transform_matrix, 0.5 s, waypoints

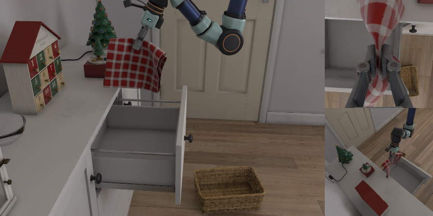R 385 86 981, 45 4 -89, 9 -100 0, 7. Base. Camera 174 1260 1329, 9 -89 -45, -100 -10 0
matrix: 0.889 0.087 0.449 0.385 0.079 -0.996 0.036 0.086 0.451 0.004 -0.893 0.981; gripper: 0.007
base: 0.000 0.000 0.000

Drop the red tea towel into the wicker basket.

matrix: 0.909 -0.015 0.417 0.332 0.045 -0.990 -0.132 -0.100 0.415 0.139 -0.899 0.947; gripper: 0.005
